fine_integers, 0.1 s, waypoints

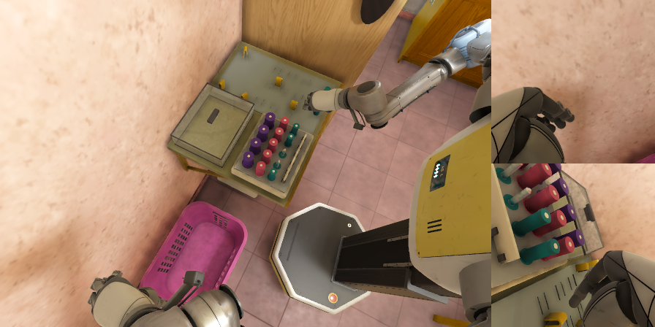R 362 -371 128, 14 -45 -88, 95 31 -1, 20, tips 14 25 134, 17 76 135, 7 47 80, -11 43 71. L 579 344 380, 0 0 -100, -100 0 0, 104, tips 9 10 133, 25 -112 135, 6 -113 135, -11 -113 131. Base. Camera 426 245 950, 10 -36 -93, -93 -35 3
36238,-37062,12792,15914,22034,-4064,2046,1436,2489,13400,1670,7648,13534,689,4662,7972,-1059,4339,7142,57928,34433,38014,22202,-22187,-12,10370,877,992,13309,2491,-11246,13485,647,-11257,13531,-1140,-11325,13129,0,0,0

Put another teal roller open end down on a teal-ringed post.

33941,-42975,8996,15549,21094,-4773,2003,1464,2464,13404,1662,7617,13528,635,4739,7854,-1057,4339,7152,57921,34512,38004,22212,-22194,-8,10370,877,992,13309,2491,-11246,13485,648,-11257,13531,-1140,-11325,13129,-32,-29,10
